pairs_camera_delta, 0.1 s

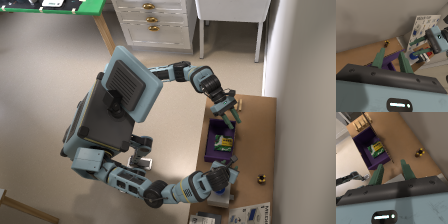R 276 240 1424, 41 -11 90, 85 40 -34, 48. L 300 52 1436, 53 84 8, -77 52 -36, 39. Base. Camera 1615, -13 -47 -87

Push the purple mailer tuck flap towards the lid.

R: position x=+0 y=+0 z=+0 | L: position x=-9 y=+2 z=+9 rotation rx=-0.1 ry=+1.0 rz=-0.5
